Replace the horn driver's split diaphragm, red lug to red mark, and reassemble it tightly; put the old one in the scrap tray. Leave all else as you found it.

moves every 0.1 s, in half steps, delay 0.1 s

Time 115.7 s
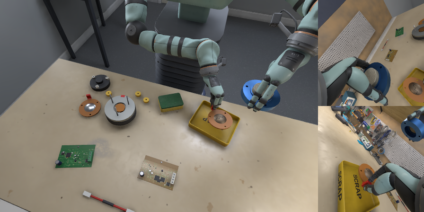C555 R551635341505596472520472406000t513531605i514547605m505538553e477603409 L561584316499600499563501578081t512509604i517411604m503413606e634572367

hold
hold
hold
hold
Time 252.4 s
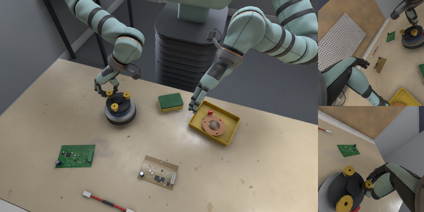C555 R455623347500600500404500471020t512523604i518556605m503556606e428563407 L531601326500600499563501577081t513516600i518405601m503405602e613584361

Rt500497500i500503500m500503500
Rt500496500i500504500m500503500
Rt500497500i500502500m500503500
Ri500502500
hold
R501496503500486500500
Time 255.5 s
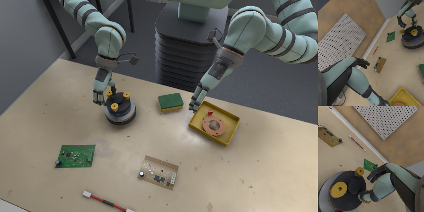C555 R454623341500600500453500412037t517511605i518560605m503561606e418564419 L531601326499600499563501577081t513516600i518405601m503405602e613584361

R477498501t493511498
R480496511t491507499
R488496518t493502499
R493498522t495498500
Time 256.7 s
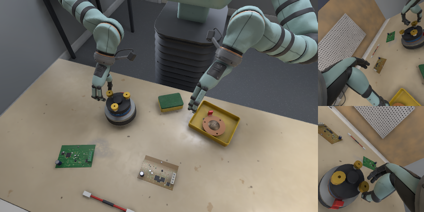C555 R453624346500600500453500412034t510514604i518560605m503561606e416563422 L530601326500600499563501577081t513516600i518405601m503405602e613584361

R508496484t504503500
R500498483t502505500
R494498484t500505500
R490496486t498507500
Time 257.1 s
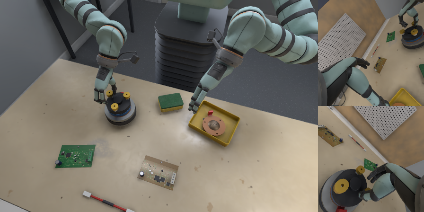C555 R455624342500600500453500412036t517512605i518560605m503561606e418564419 L531601326500600499563501577081t513516600i518405601m503405602e613584361

R485496490t496507500
R479498495t494508499
R479498503t493507499
R480498511t490505499
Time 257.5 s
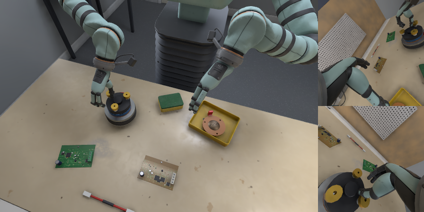C555 R452623339500600500453500412030t520517605i518560605m503561606e418564419 L531601326499600499563501577081t513516600i518405601m503405602e613584361

R485498519t490501499
R490498522t492497500
R499498523t494494500
R507498522t497493501
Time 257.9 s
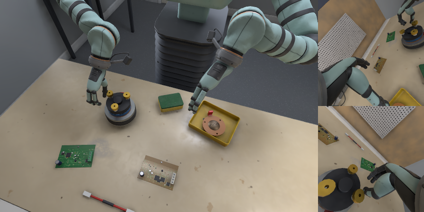C555 R449623342500600500453500412023t511525603i518560605m503561606e416563422 L530601326500600499563501577081t513516600i518405601m503405602e613584361

R514498519t500492501
R519498515t501492501
R519498508t503492501
R521496502t506495501
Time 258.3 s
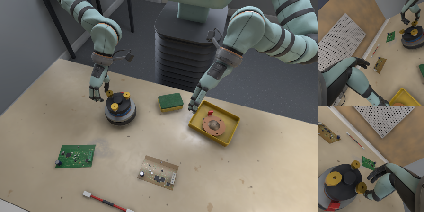C555 R451624345500600500453500412028t506519604i518560605m503561606e415564423 L530601326500600499563501577081t513516600i518405601m503405602e613584361

R519496494t507498501
R513496487t506501501
R508498484t506503500
R502498482t504506500
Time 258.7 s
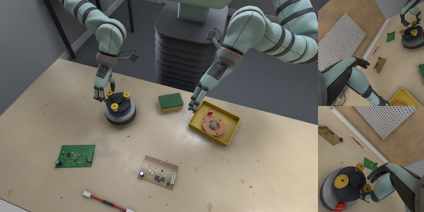C555 R454623344500600500453500412037t511511605i518560605m503561606e417564421 L531601326500600499563501577081t513516600i518405601m503405602e613584361

R494496481t502508499e506494487
R487496484t500509499
R482498490t497509499
R481496497t495508499
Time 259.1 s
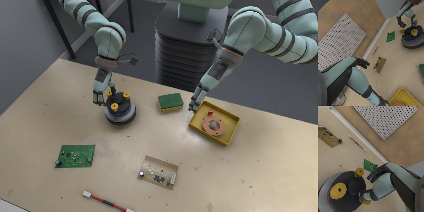C555 R454624340500600500453500412034t518514605i518560605m503561606e418564418 L531601326500600499563501577081t513516600i518405601m503405602e613584361

R481496504t493507499
R480498511t492503499
R486498517t493500500
R493498522t494497500
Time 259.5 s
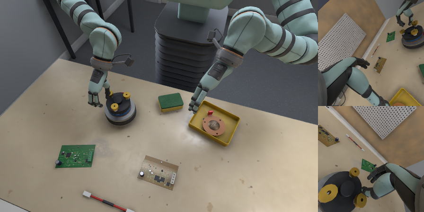C555 R450623340500600500453500412024t515524603i518560605m503561606e417563420 L531601326500600499563501577081t513516600i518405601m503405602e613584361

R499500523t496495501
R507498522t498493501
R514498519t500491502
R520498516t502490502
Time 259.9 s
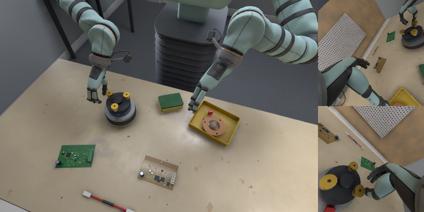C555 R449623344500600500453500412022t509526603i518560605m503561606e415563423 L530601326500600499563501577081t513516600i518405601m503405602e613584361

R528498516t504490502
R530498516t506492501
R522496510t506495501
Rt503501500
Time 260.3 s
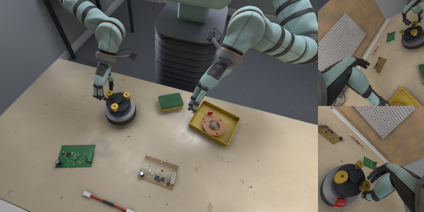C555 R454624347500600500453500412033t511515605i518560605m503561606e416564423 L530601326500600499563501577081t513516600i518405601m503405602e613584361

Rt501504500
hold
hold
hold
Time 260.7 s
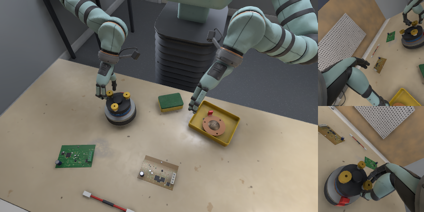C555 R455623347500600500453500412031t513517605i518560605m503561606e416564422 L530601326500600499563501577081t513516600i518405601m503405602e613584361

R499498487
R498498474
R500498476
R499496480
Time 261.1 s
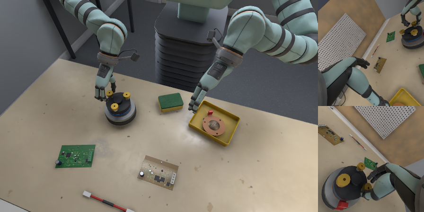C555 R455624345500600500453500412033t513514605i518560605m503561606e417564421 L531601326500600499563501577081t513516600i518405601m503405602e613584361

R494496481t500507499
R488498482t499510498
R482498488t497512498
R477498494t494511498
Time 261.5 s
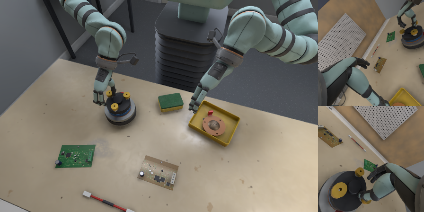C555 R454624340500600500453500412035t517513605i518560605m503561606e419565419 L531601326500600499563501577081t513516600i518405601m503405602e613584361

R478498504t493509498
R482498512t492504499
R488498518t495500500
R494496520t496497501
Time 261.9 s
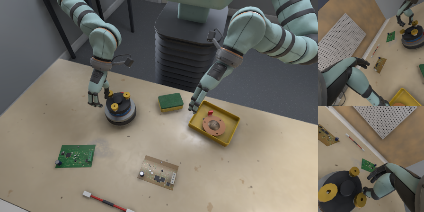C555 R450624340500600500453500412023t512525603i518560605m503561606e417564420 L530601326500600499563501577081t513516600i518405601m503405602e613584361

R501496520t498495501
R508496520t500494501
R512498518t501492502
R519498515t503491502
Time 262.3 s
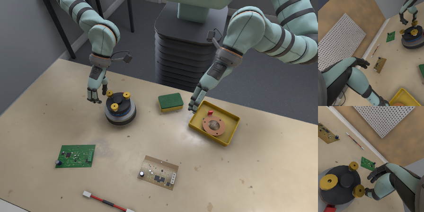C555 R449623344500600500453500412022t508525603i518560605m503561606e415564423 L530601326500600499563501577081t513516600i518405601m503405602e613584361

R522498510t505490502
R522498503t506492502e509500487
R522498493t508495501e511498481
R516498487t507499500e512502482
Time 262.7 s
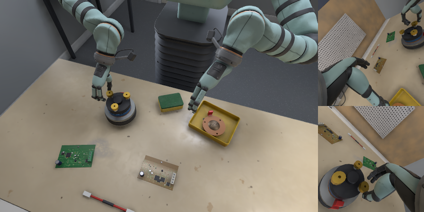C555 R453624346500600500453500412033t509514605i518560605m503561606e416564422 L530601326500600499563501577081t513516600i518405601m503405602e613584361

R507496483t505502500
R501496481t503504500
R494498484t501506500
R490496486t499508499
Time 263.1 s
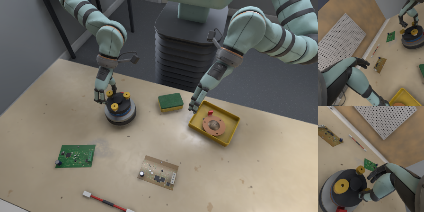C555 R455624342500600500453500412037t516511605i518560605m503561606e418564419 L531601326500600499563501577081t513516600i518405601m503405602e613584361

R485496490t497508499
R480498494t495508499
R479498503t493507499
R480498511t492504499
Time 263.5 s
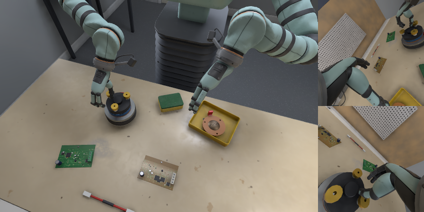C555 R452624339500600500453500412030t519518605i518560605m503561606e418564419 L531601326499600499563501577081t513516600i518405601m503405602e613584361

R485498519t492501499
R491498523t493498500
R501498523t495495500
R507498522t497493501
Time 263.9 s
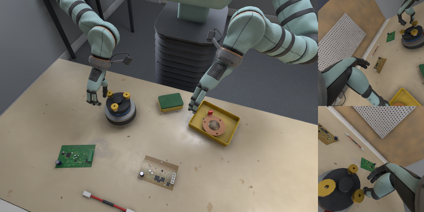C555 R449623342500600500453500412022t511526603i518560605m503561606e416563422 L530601326500600499563501577081t513516600i518405601m503405602e613584361

R514498519t500491502
R519498515t502490502
R520498509t504490502
R523498501t506492501
